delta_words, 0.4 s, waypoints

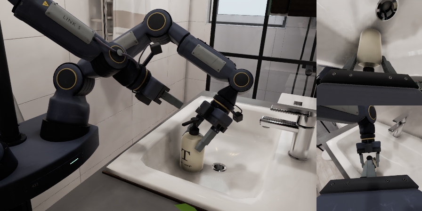R 59 255 701, 77 57 29, 36 0 -93, 0. L 114 382 722, -60 76 -23, 36 0 -93, 70. Camera 471, 1 35 94, 100 -3 0

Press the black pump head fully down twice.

R right 48 down 24 away 18 tipaway 0 L up 1 near 1 tipaway 0 close 8
